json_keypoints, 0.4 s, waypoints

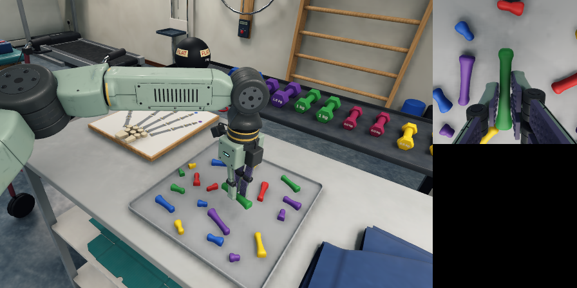R 771 -199 70, 0 0 -100, 93 -37 0, 13. Base. Camera 317 -353 511, 75 35 -55, 45 -89 5
{"arm": {"points": [770.5, -198.3, 189.6, 755.2, -192.8, 69.6, 786.0, -204.9, 69.7]}, "base": [0.0, 0.0, 0.000]}

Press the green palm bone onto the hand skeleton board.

{"arm": {"points": [771.2, -52.6, 210.0, 764.6, -45.3, 90.0, 778.3, -59.9, 90.1]}}
